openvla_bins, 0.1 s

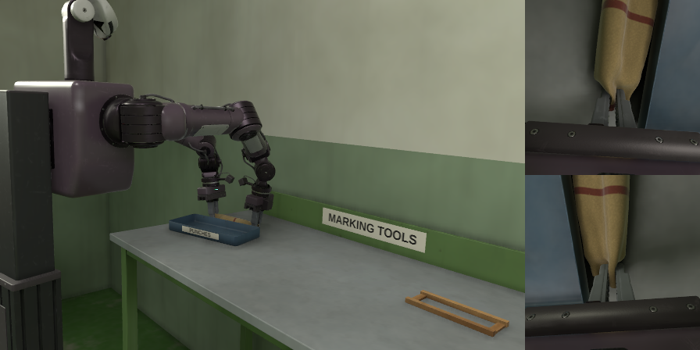R -25 184 1588, -15 96 22, 55 -10 83, 8. L -181 161 1696, 8 99 6, -56 10 -83, 8. Base. Camera 1326, 3 -99 -15

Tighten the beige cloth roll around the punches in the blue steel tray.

128 124 129 128 128 127 11 129 125 128 129 128 128 11 128 128 128
